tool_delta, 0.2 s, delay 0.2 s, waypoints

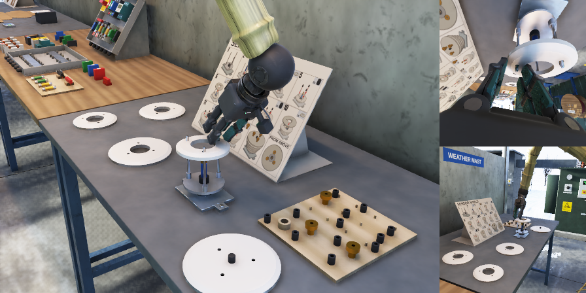R -1 403 924, -42 77 49, -84 -13 -53, 30. Camera 555, 0 43 90, 100 0 0

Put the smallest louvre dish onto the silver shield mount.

R503500503499500500490
